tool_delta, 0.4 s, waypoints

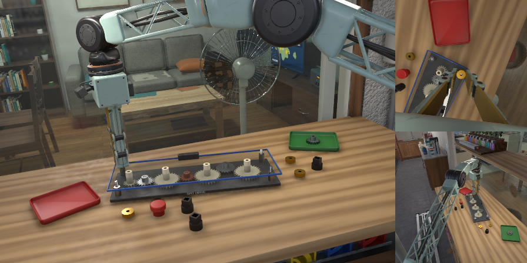R -248 424 936, 0 100 0, -38 0 93, 28. Base. Camera 495, -3 36 93, 100 7 0

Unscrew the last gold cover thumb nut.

R501500501500500423472
